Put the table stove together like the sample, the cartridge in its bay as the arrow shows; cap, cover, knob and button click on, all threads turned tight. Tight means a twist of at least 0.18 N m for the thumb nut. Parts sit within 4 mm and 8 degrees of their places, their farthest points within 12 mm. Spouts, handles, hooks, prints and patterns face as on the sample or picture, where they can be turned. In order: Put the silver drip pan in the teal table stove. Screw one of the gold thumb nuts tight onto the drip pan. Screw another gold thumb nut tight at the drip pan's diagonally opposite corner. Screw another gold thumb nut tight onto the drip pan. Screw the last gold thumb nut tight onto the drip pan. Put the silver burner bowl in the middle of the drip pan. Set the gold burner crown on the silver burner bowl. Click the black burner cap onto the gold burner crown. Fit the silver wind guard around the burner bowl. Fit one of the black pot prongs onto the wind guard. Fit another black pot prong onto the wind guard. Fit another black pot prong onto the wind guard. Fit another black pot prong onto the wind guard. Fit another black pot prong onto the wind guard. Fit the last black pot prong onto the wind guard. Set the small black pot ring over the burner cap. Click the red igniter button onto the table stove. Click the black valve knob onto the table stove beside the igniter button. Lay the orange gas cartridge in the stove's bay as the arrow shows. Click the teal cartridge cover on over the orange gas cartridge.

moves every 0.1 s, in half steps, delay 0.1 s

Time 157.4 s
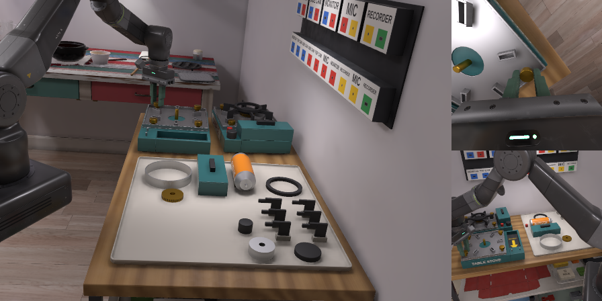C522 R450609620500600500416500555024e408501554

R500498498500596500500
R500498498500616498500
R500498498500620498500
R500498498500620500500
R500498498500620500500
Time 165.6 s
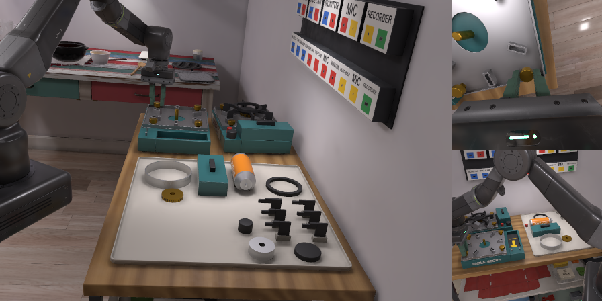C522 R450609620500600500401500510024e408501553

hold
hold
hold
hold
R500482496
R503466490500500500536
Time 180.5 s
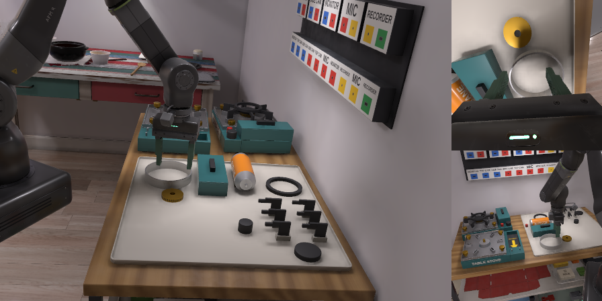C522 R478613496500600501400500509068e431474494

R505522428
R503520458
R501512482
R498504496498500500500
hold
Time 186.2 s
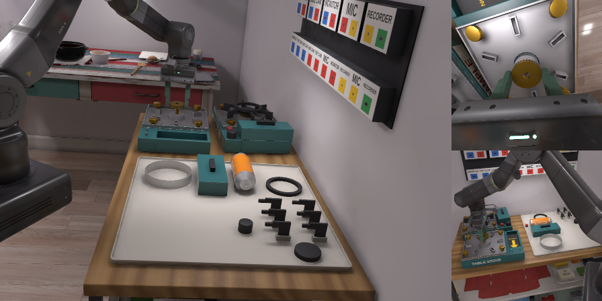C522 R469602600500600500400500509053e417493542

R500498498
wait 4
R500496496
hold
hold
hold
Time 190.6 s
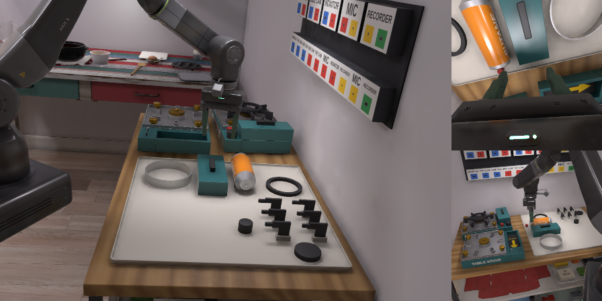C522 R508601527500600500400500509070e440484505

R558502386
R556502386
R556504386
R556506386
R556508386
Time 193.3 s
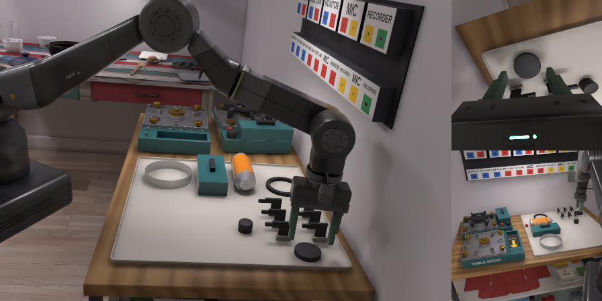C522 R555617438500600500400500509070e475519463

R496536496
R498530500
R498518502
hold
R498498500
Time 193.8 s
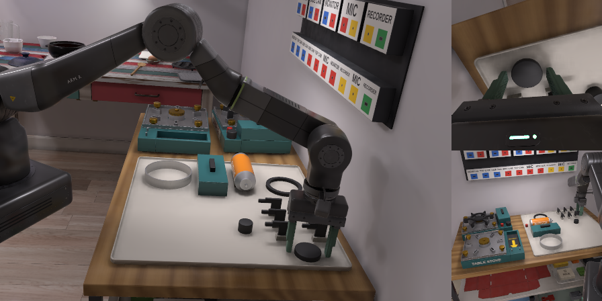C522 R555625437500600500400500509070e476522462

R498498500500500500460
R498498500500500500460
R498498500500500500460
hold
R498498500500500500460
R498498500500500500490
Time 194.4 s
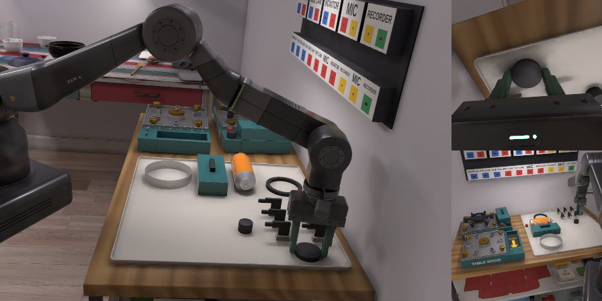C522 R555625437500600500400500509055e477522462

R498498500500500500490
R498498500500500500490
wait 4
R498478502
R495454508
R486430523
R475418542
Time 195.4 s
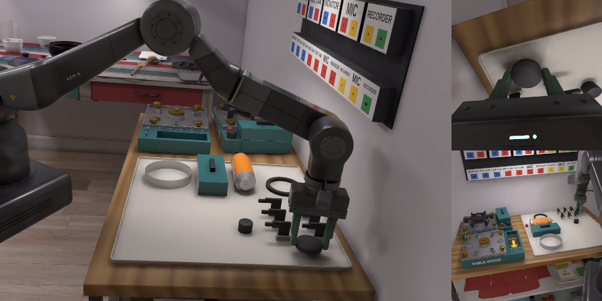C522 R554617439500600500400500509055e474516464

R465414566
R454424587
R447440601
R443452606
R442462610
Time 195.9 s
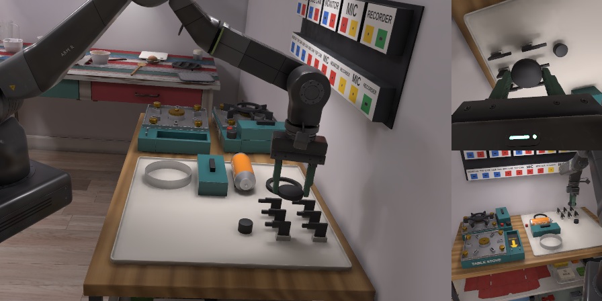C522 R542599463500600500400500509055e460496476

R440468612
R440476612
R440480612
R440484614
R438488614
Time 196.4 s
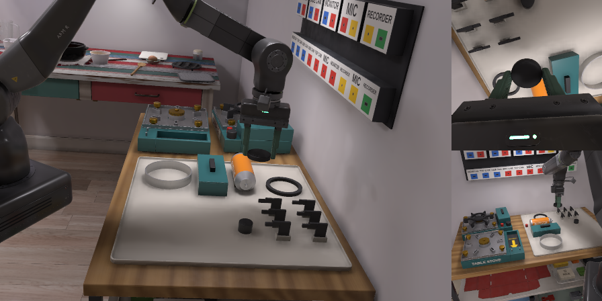C522 R526593493500600500400500509055e447485490

R438490614
R440492614
R440496614
R440498614
R438500612
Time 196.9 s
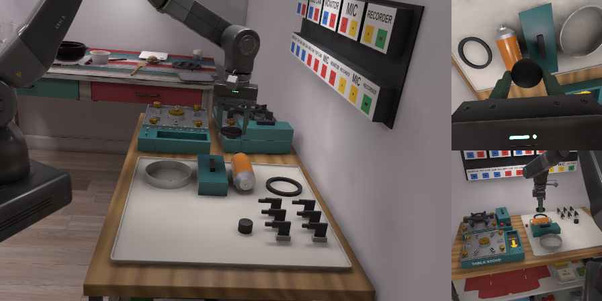C522 R509591524500600499400500509055e436480503

R438500612
R438502614
R438504614
R440508614
R440510612
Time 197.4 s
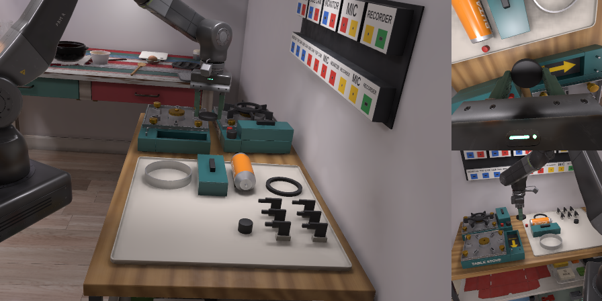C522 R493593555500600499400500509055e427481517

R438510612
R438510612
R440514612
R442518610
R447520601
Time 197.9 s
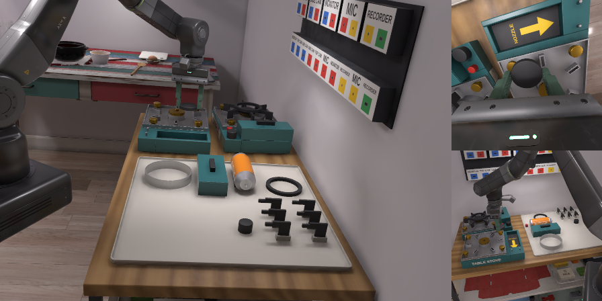C522 R477597585500600499400500509055e420487533

R452520587
R466518562
R479516537
R491508515
hold
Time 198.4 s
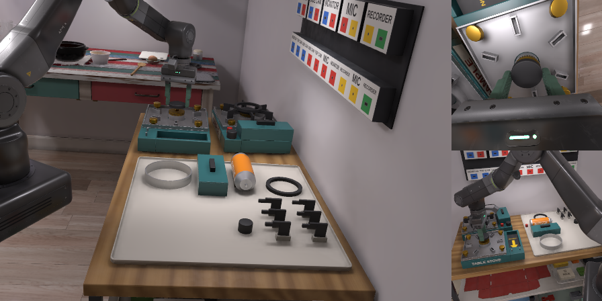C522 R469602600500600500400500509055e417493542

hold
hold
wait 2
R500498496
hold
hold
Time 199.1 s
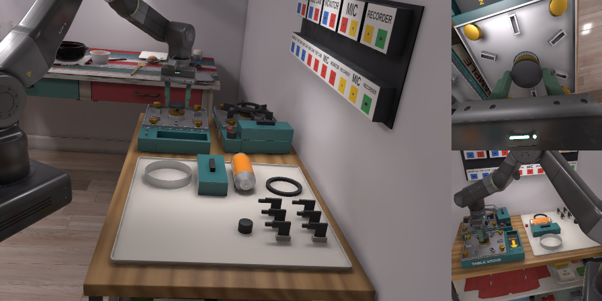C522 R469602600500600500400500509055e417493542

R498498498
hold
R498500498
R498504498
R498510498
R500512498
R500514500
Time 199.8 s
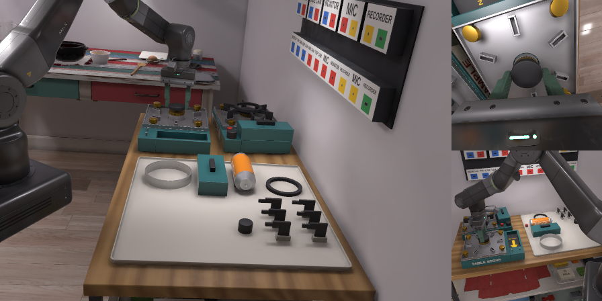C522 R469604600500600500400500509055e418494542

R500514500
R498518498
R498522498
R498528498
hold
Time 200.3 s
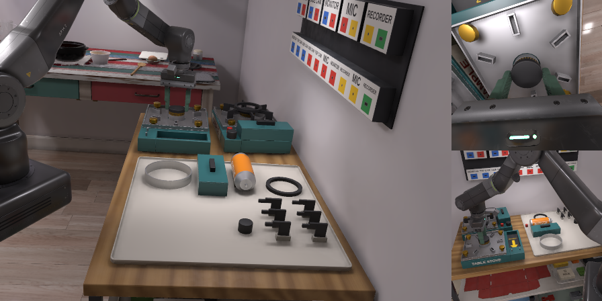C522 R469606600500600500400500509055e418495543

hold
hold
R498510496
R498498496
R498494496
hold
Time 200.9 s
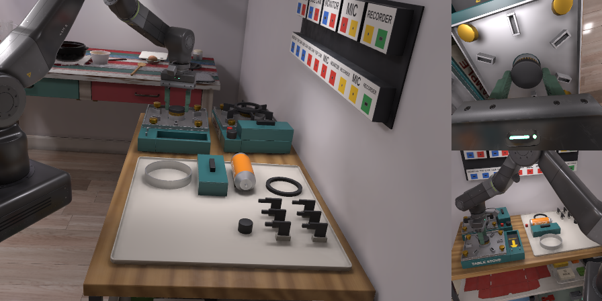C522 R469606600500600500400500509055e418495543

hold
R498494496500500500510
hold
hold
hold
hold
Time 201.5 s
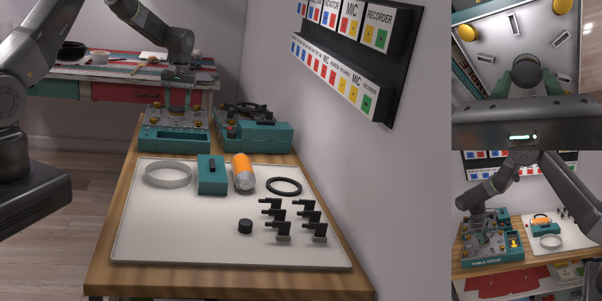C522 R469606600500600500400500509065e418494542

hold
hold
hold
hold
R498484498
R499472492500500500460
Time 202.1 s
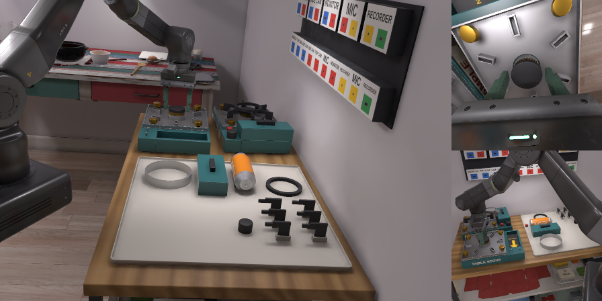C522 R469605600500600500400500509065e418494542

R494472470500500500460
R492482443500498500460
R488490413
R483496389500498500472
R482502375500496500500
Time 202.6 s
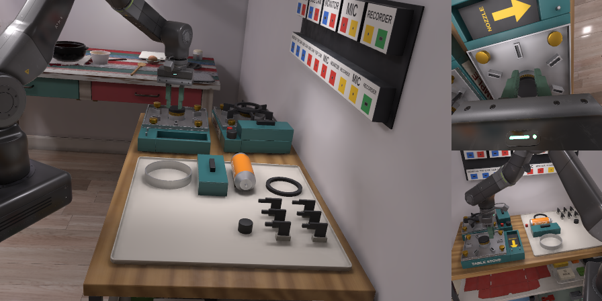C522 R467600582500600500400500508020e415483531

R481508372
R481510370498496500500
R483512371498496500500
R483516373500496500500
R481518372
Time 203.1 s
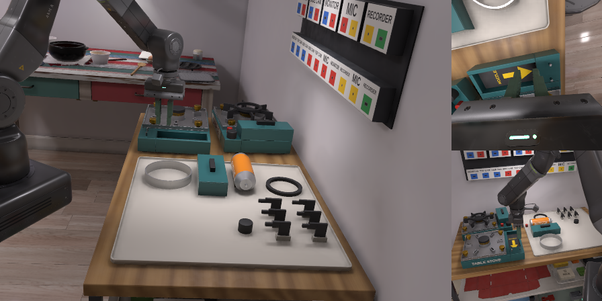C522 R463604547500600501400500504020e414473515

R481520372498496500500
R482522375498496500500
R484526385
R485528401500498500500
R489526431
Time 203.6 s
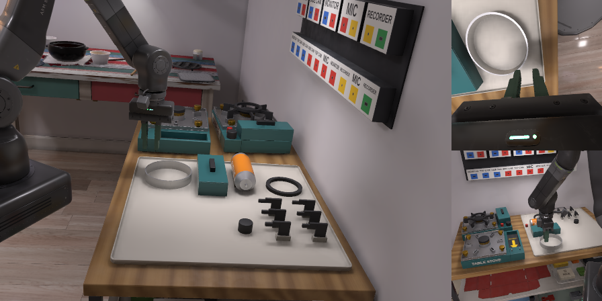C522 R459611516500600501400500501020e417470503

R493522459498498500500
R497514482
hold
hold
hold
hold
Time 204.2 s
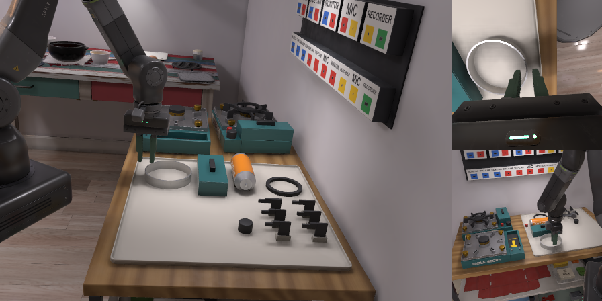C522 R458614510500600500400500500020e420471503

hold
R498500502
hold
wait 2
R498518500
R498538500
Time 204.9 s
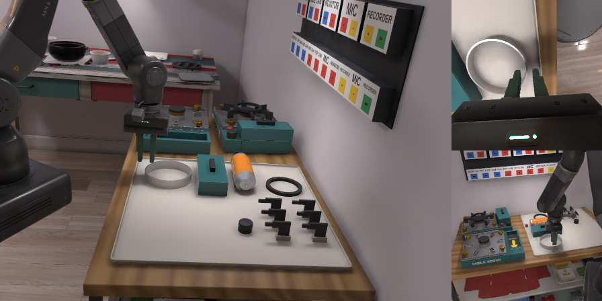C522 R458615511500600500400500500020e421472504

R498546500
R498540500
R498522500
hold
hold
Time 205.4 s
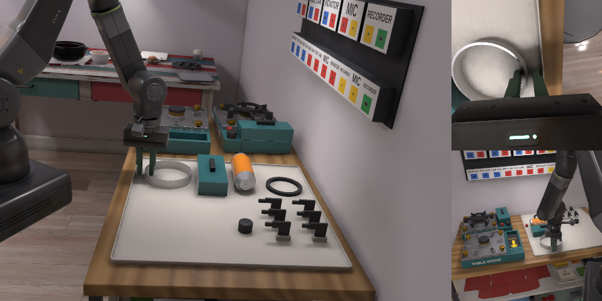C522 R458624511500600500400500500020e428477509

R500498500500500500480
hold
R498500500
hold
hold
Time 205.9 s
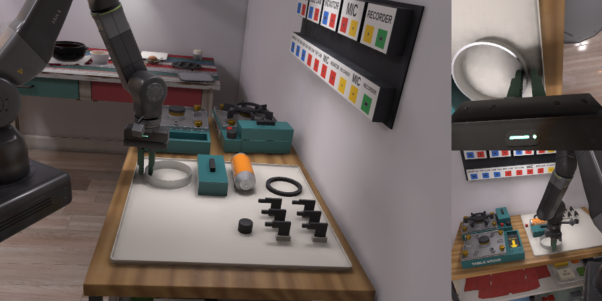C522 R458624511500600500400500500002e428477509

hold
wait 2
R498480506
R499460516
R497446546
R495440576
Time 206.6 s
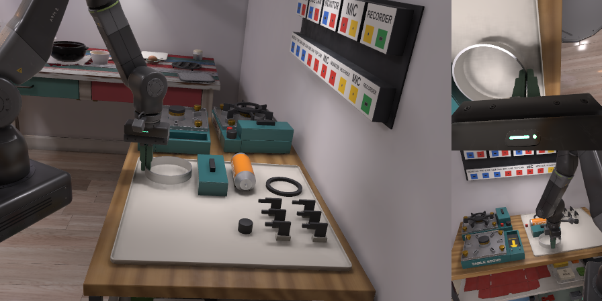C522 R458618513500600500400500500002e421473507

R495442600
R494448614
R494454622
R494458624
R496464624
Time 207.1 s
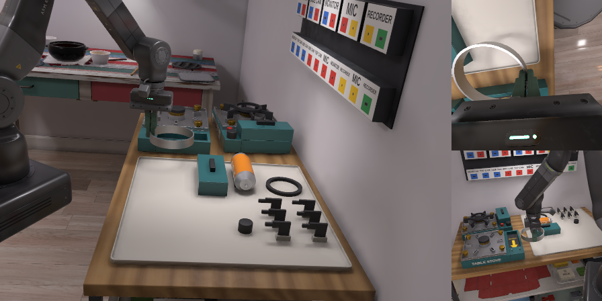C522 R457604543500600499400500500002e410471513

R495470626
R495476626
R493482626
R493490628
R495498626
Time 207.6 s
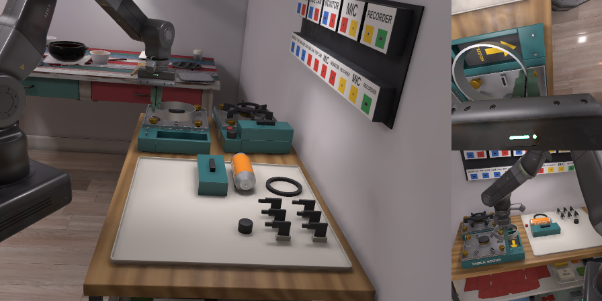C522 R455598577500600499400500500002e408479528

R497514608
R496526584
R497532550
R499530522
R500518506
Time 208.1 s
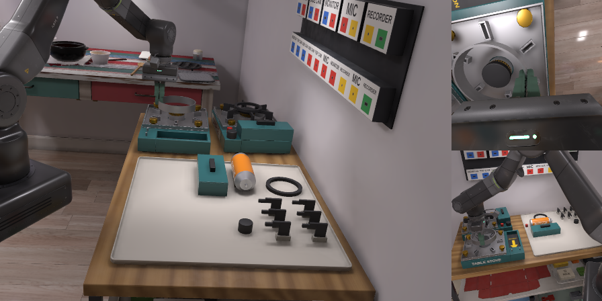C522 R454604600500600499400500500002e410489541

hold
hold
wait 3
R500498496
hold
hold
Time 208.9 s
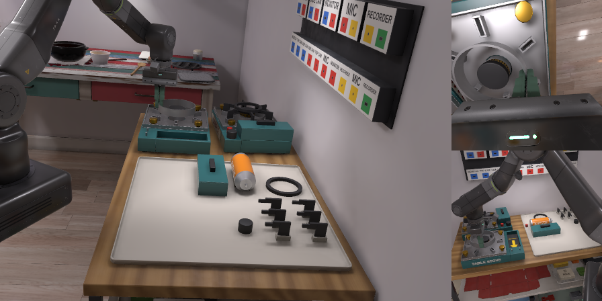C522 R454605600500600500400500500002e410489542

hold
R498504496
R498512494
R500518496
R500518498
R500520500
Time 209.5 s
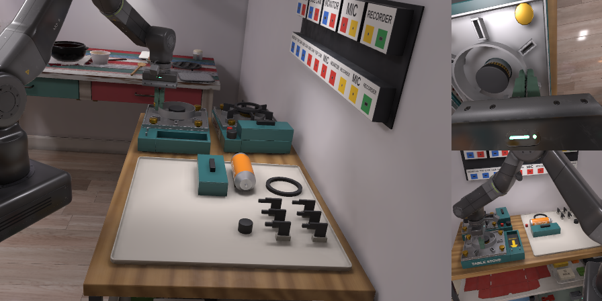C522 R454608599500600500400500500002e411491543

R498518498
R498512498
hold
hold
R498500498500502500511
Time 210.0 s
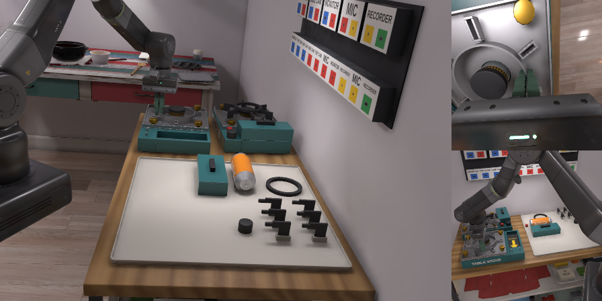C522 R454611600500600500400500500002e411492544

hold
hold
hold
hold
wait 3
R500478500
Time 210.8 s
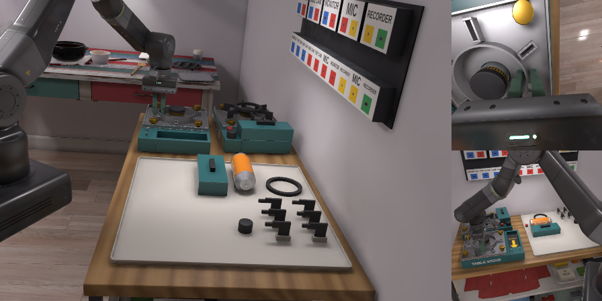C522 R454612599500600500400500501013e411492544

R502458496500498500507
R509450485500494500500
R520452469500488500500
R538460442500480500500
R554466417500470500500
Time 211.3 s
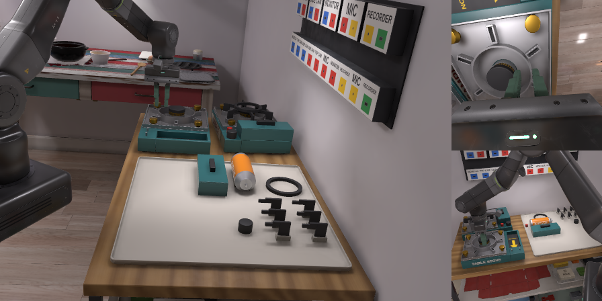C522 R459600593500600500400500492020e411486536

R565474402500464500500
R569482396500462500500
R569490394500462500500
R569494394500460500500
R569498392500460500500
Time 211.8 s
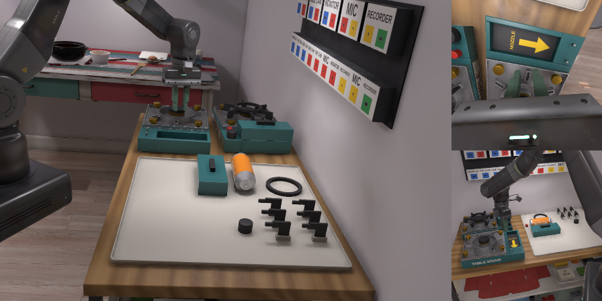C522 R478596566500600500409500458020e420480522

R569500392500460498500
R571500395498460498500
R569502394498460498500
R569504394500460500500
R569504394500460500500
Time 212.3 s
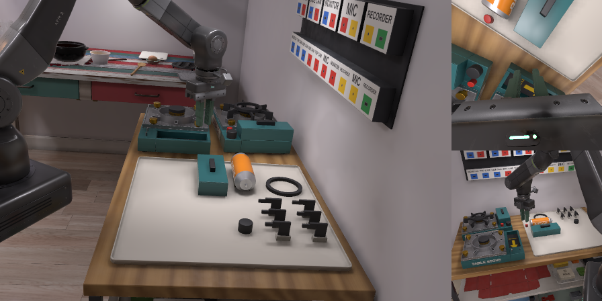C522 R497597538500600501431500428020e431480510

R569506396498460500500
R569508396498460498500
R567510394500460498500
R567510394500460498500
R567512394498462500500
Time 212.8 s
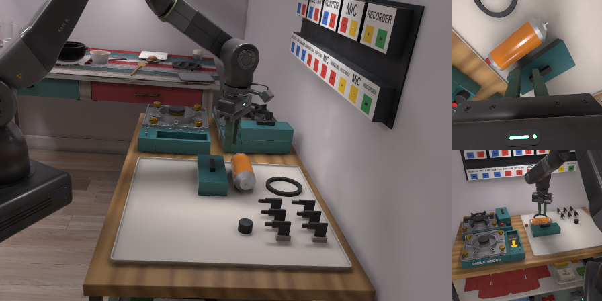C522 R517600509500600501462501408020e444484498

R569514396498462500500
R569516396500460498500
R567518398500460498500
R560520406498464500500
R552520419498470500500
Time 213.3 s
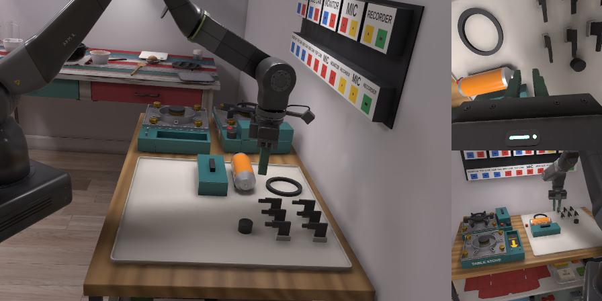C522 R536605482499600500496500400020e458495486

R536520444500478498500
R520516465500488498500
R509508485
R500502496500498500500
hold
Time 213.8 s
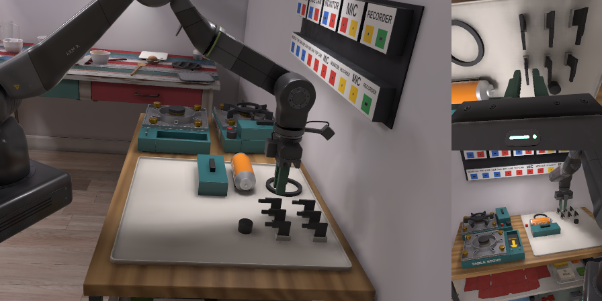C522 R542609474500600500507500400020e463500482

hold
hold
hold
R498498502
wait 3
R496512500
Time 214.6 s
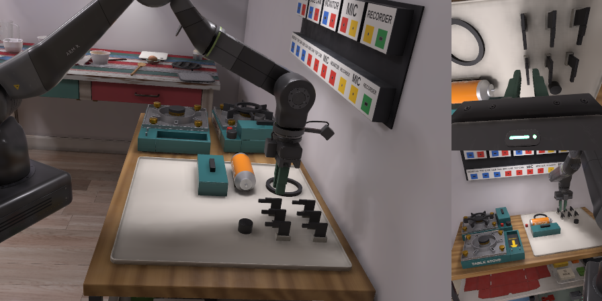C522 R542609474500600500508500400020e463500482

R496526500
R496536500
R498538500
R498536500
R498528500
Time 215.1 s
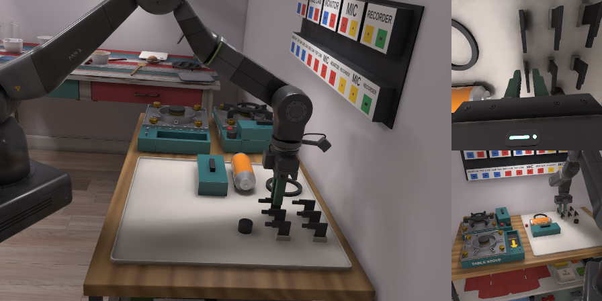C522 R541618474500600500508500400020e467505482

R498514500
hold
hold
R498498500500500500480
hold
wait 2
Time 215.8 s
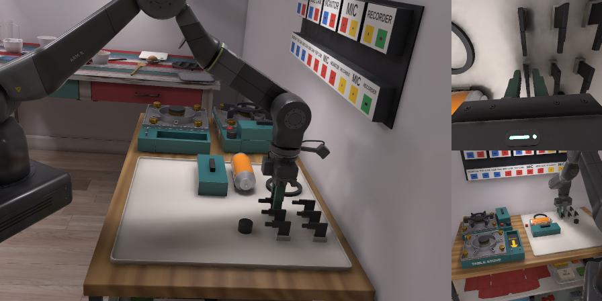C522 R541620474500600500507500400005e467506482

hold
hold
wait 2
R498480500
R496460504
R489442519500498498500
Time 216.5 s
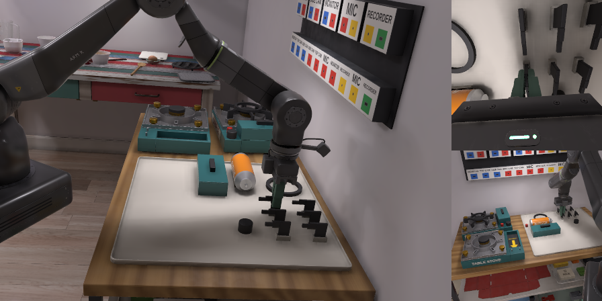C522 R541616474500600500508500400005e466504482

R481436541500496498500
R469438572500492500500
R459448599500488502500
R452458617498488502500
R450466621500488500500
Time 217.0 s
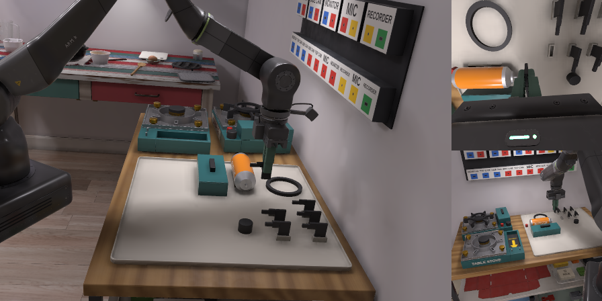C522 R533602495500600499515499401005e455492492

R450474623502486500500
R450480623502486500500
R449484625500486500500
R447486625500486500500
R447488625500486500500
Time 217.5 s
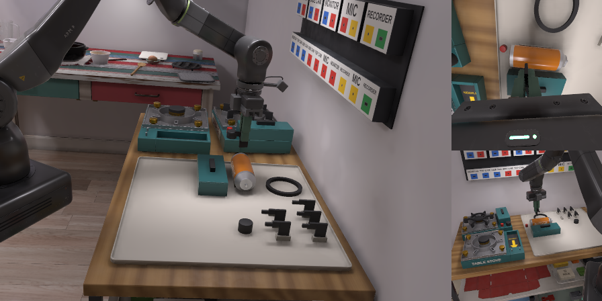C522 R519597529500600499528499404005e444488508

R450490623502486500500
R450494623502486500500
R450496623502486500500
R449496625500486500500
R447498625500484500500
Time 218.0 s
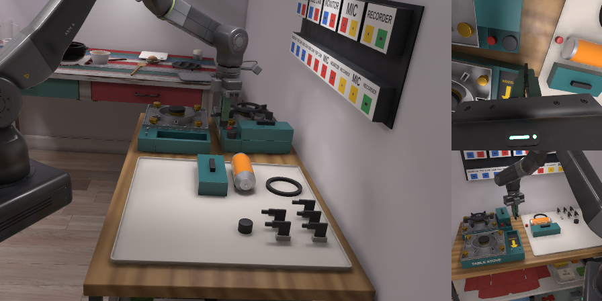C522 R505596563500600499540499409005e436490523

R447502625502486500500
R447504625502486500500
R450506623500486500500
R450508621500486500500
R455512609502488500500
